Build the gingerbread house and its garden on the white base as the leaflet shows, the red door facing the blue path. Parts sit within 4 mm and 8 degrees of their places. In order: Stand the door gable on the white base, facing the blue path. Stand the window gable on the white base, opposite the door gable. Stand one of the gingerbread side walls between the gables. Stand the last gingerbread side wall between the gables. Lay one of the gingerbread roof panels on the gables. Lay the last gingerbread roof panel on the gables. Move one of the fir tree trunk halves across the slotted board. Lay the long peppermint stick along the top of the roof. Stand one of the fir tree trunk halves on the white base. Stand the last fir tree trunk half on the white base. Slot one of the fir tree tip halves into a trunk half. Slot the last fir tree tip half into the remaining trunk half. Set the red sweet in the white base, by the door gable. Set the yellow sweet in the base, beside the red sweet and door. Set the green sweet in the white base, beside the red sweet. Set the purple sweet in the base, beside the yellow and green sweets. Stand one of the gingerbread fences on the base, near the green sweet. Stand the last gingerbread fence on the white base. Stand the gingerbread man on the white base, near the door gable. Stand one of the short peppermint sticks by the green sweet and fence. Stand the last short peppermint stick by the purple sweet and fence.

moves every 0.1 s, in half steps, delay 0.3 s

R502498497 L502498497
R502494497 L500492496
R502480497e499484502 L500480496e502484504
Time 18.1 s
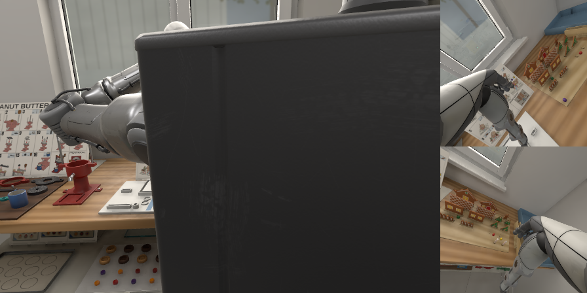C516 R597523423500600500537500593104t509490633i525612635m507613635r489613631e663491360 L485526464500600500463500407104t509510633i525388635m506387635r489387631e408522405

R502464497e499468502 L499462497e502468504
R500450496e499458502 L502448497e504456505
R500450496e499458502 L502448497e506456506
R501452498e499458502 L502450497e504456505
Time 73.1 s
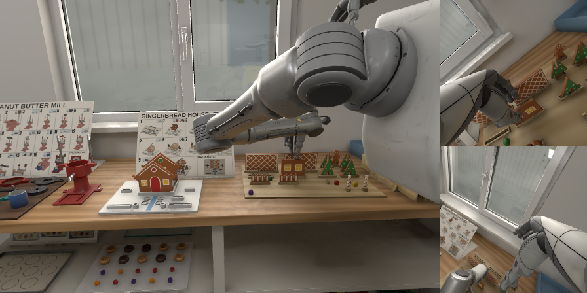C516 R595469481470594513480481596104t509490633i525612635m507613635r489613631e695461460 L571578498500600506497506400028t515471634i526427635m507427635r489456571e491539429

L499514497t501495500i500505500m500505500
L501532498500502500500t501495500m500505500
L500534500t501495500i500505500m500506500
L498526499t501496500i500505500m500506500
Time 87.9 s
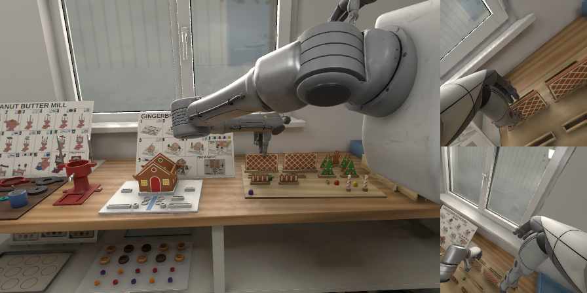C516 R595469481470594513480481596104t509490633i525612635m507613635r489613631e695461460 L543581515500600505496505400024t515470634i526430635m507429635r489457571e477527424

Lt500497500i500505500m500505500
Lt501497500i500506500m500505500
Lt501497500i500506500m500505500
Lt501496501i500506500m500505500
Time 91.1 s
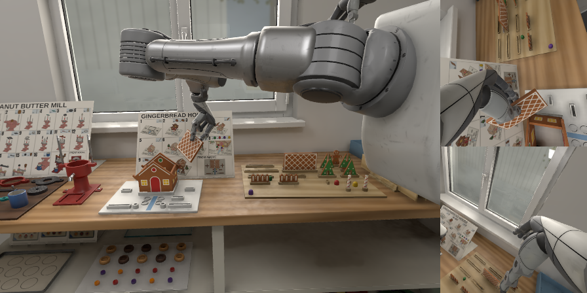C516 R595469481470594513480481596104t509490633i525612635m507613635r489613631e695461460 L471557489447584488429448452002t517461634i526443636m508443635r489454560e456488403

L424486467484530519500t501483494m499507497
L424492467484530519500t500483494
L426510468485530517500t500483494
L431528471486528515500t500483494e497506493
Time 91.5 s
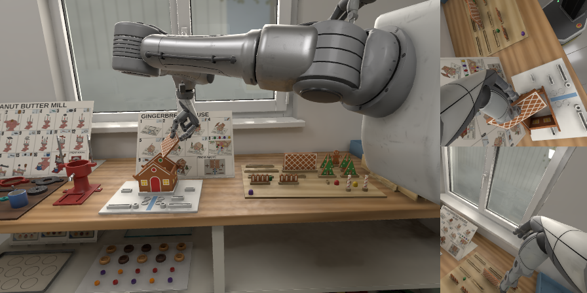C516 R595469481470594513480481596104t509490633i525612635m507613635r489613631e695461460 L454554483435575492428435475002t517461634i526443636m508443635r489454560e454485399

L451546478488520512500t500483494
L474554489493510508500t500483494
L492548493498504503500t500483494
L500530496t500483494
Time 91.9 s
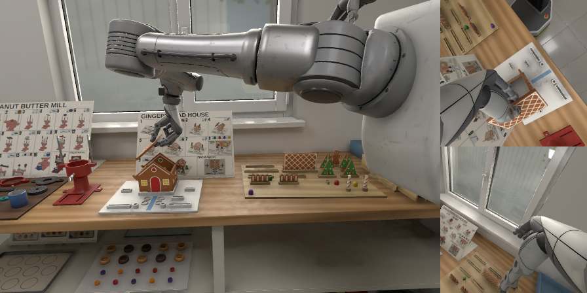C516 R594469481470594513480481596104t509490633i525612635m507613635r489613631e695461460 L438557477426567500433426498002t517461634i526443636m508443635r489454560e453485395

L502514497t500483494
L504506498t500483494
Lt500483494
Lt500483494
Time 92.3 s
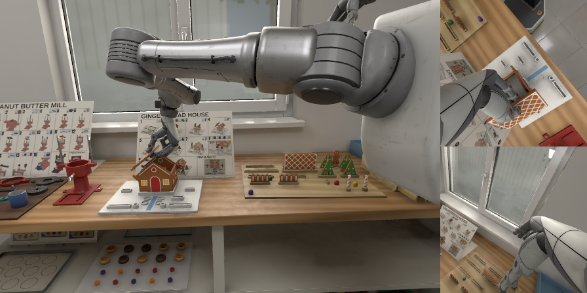C516 R595469482470594513480481596104t509490633i525612635m507613635r489613631e695461460 L435567476425566500434425501002t517461634i526443636m508443635r489454560e452489396

Lt500483494
Lt500483494
Lt500483494
Lt500483494
L504496498t500483494
Lt500483494
L504496498t500483494
Lt500483494
Lt500483494
Lt500483494
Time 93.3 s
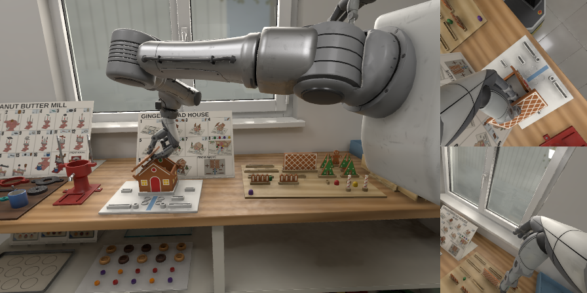C516 R595469481470594513480481596104t509490633i525612635m507613635r489613631e695461460 L435567476425566500434425501002t517461634i526443636m508443635r489454560e452490396

Lt500483494
Lt500483494
Lt500483494
Lt500483494i498508497
Lt500483494
L503500499502500501500t500483494
L504506500504500500500t500483494
L504510500t500483494
L503512499503500499500t500483494
L503512499t500483494m498508496
L504510498t500483494
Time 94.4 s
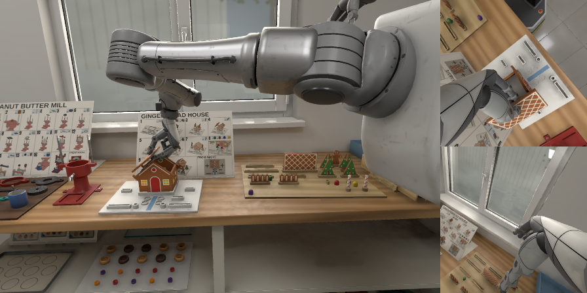C516 R595469481470594513480481596104t509490633i525612635m507613635r489613631e695461460 L436568476425566501434425500002t517461634i526443636m508442635r489454560e452490395

L504506498t500483494m499508496
L502502497t499483494m500507496
Lt499483494
Lt499483494
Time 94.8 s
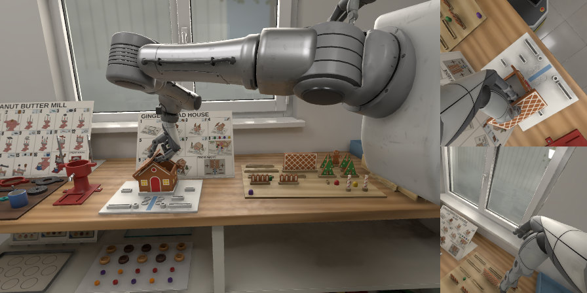C516 R595469481470594513480481596104t509490633i525612635m507613635r489613631e695461460 L436571476425566502434425499002t517461634i526443636m506443635r489454560e452491396

Lt499483494
Lt499491497i499505498m500504498
L503498499t500499500i500501500m500501500
Lt500501500i500499500m500499500
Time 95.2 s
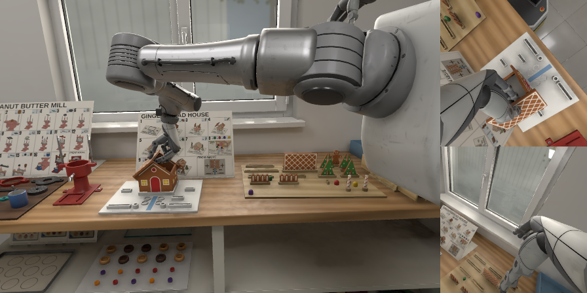C516 R595469481470594513480481596104t509490633i525612635m507613635r489613631e695461460 L436572476425566502434425499002t517461634i526443636m507443635r489454560e452492395

hold
L504498498t500500499i500499500m500499500
Lt500501500i500499500m500499500
Lt499504500i500495500m500495500
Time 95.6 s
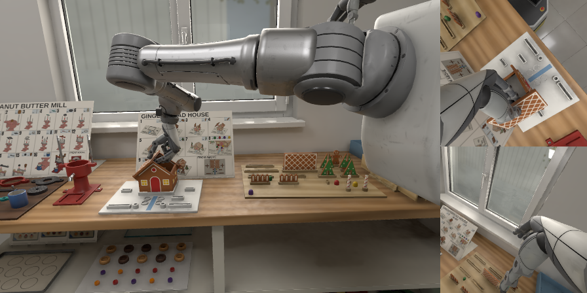C516 R595469481470594513480481596104t509490633i525612635m507613635r489613631e695461460 L436572476425566502434425499005t516463634i526442636m507441635r489454560e452492396

L504494498t499508500i500489500m500490500r500502505
L508490498t498510500i500486500m500488500
L515484498m500490500r500500507
L523474497t499504500r500501506
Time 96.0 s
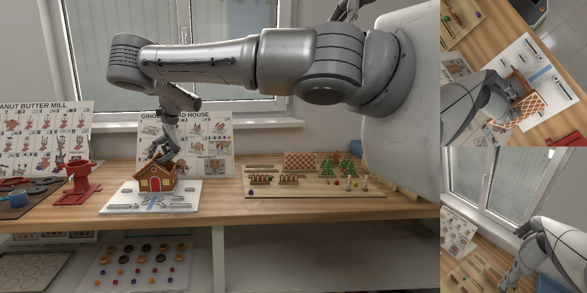C516 R595469481470594513480481596104t509490633i525612635m507613635r489613631e695461460 L436572476425566502434425499010t516465634i526439636m507438635r489454560e452492396

L525462496t500500501r500501505
L523464497t500499500r500501504
L513478498
Lr500500501
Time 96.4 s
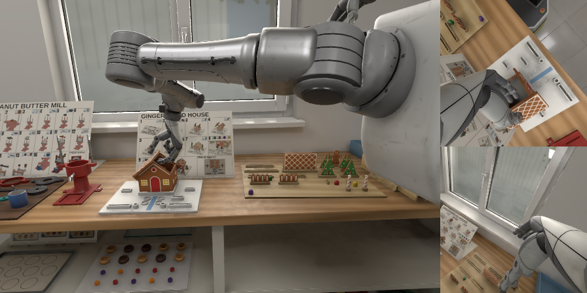C516 R595469481470594513480481596104t509490633i525612635m507613635r489613631e695461460 L439568476425566502434425499031t515474634i526426636m507427635r489456568e452490395

L501498498
hold
hold
hold
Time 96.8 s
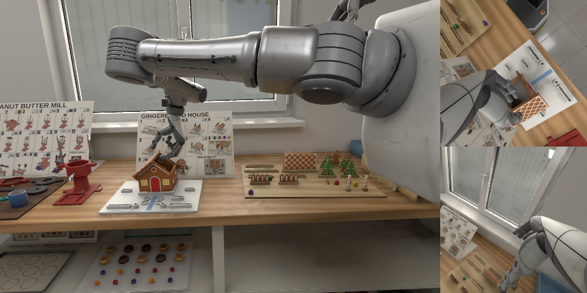C516 R595469481470594513480481596104t509490633i525612635m507613635r489613631e694461460 L441565476425566502434425499030t515473634i526426636m507426635r489456571e452489395

Lt499503501i499495501m500503498
Lt498514502i497483502m499516487
Lt496527502i495471501m499523469
Lt495530499i492469498m499520457
Lt496525497i494478496m501510465
Lt498513497i495490497m501504480
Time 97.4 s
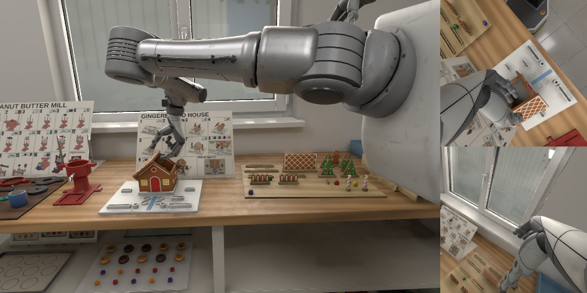C516 R595469481470594513480481596104t509490633i525612635m507613635r489613631e695461460 L441565476425566502434425499034t514477635i525420637m507432632r489456571e452489395

Lm501502492
Lm500501493
L504496498t501497500i500501500
L513488501503496499500t501493501i500504501
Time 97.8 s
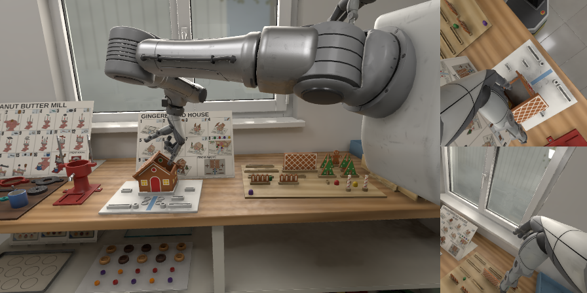C516 R595469481470594513480481596104t509490633i525612635m507613635r489613631e695461460 L441565476425566502434425499072t509508634i517388635m506452587r489456571e452489395

L526480506505492496500t501491501i500507501
L553482513507484492500t502490500i500510500
L579486519511476490500t502490500i500511500e511500528
L595492524513472487500t502490500i500510500e514500531
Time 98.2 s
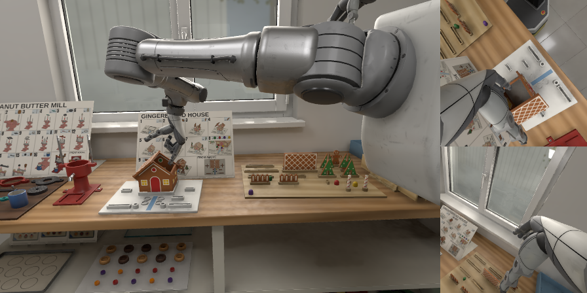C516 R594469481470594513480481596104t509490633i525612635m507613635r489613631e695461460 L442564476425566502433425498069t509506634i516390635m506453580r489456571e452488395

L601496525514470485500t502491500i500510500
L601502525516468484500t502490500i500511500
L601502525516468484500t502490500i500511500
L602502524515470483500t502490500i500511500
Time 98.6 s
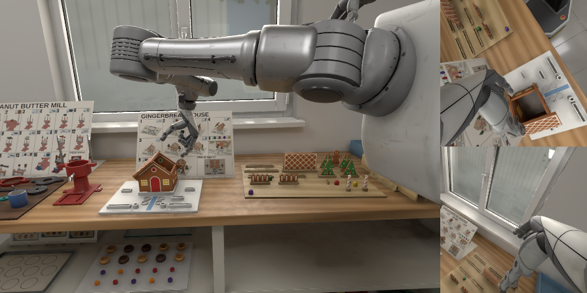C516 R595469481470594513480481596104t509490633i525612635m507613635r489613631e695461460 L460562481432573494429432479048t511493634i516404635m506453580r489456571e454488400

L601502525515470483500t502491500i500511500
L601502525515470486500t501493500i500511500e519518535
L602504524515470486500t501493500i500505500e521516536
L602502524516470484500t501494500i500505500
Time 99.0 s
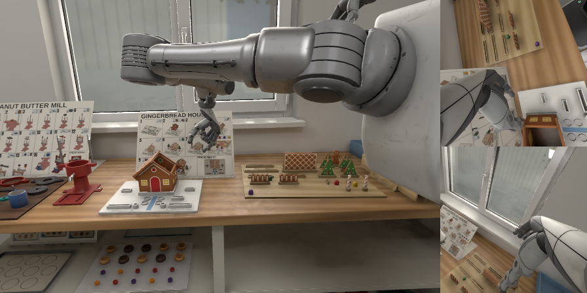C516 R595469481470594513480481596104t509490633i525612635m507613635r489613631e695461460 L479563486441580489430442458031t513482634i516416635m506453580r489456571e457491404

L602502524516468484500t500498499i500505499
L600502524515468483500t500501500i500501500
L601504523515470483500t500499500i499501500
L599504521515470486500t500495499i500504499
